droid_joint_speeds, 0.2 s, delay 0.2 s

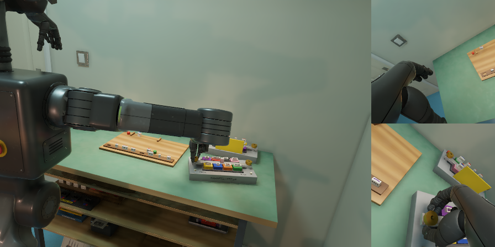R joints 69 85 -88 102 57 -41 45, 444 -491 77, -1 -1 -100, 98 -20 0, 31, tips 15 24 124, 24 70 125, 7 70 125, -10 41 64, -22 39 59. L joints 118 34 -60 106 88 -115 70, 385 123 500, 0 0 -100, -100 0 0, 96, tips 15 12 123, 21 -106 124, 4 -106 125, -13 -107 122, -28 -104 102. Torso joints 312. Base. Camera -558 -544 598, 93 10 -34, 14 -99 9

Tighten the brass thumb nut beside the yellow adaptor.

[-0.05, -0.09, 0.11, -0.49, 1.75, -0.11, -2.56, 0.68, 0.000, 0.000, 0.000, 0.000, 0.000, 0.000, 0.000, 0.000, 0.000, 0.000, -0.006, 0.005, 0.000, 0.000, 0.000, 0.00, 0.00, 0.00, 0.00, 0.00, 0.00, 0.00, 0.00, 0.000, 0.000, 0.000, 0.000, 0.000, 0.000, 0.000, 0.000, 0.000, 0.000, 0.000, 0.000, 0.000, 0.000, 0.000, 0.000, 0.000, 0.000, 0.00]
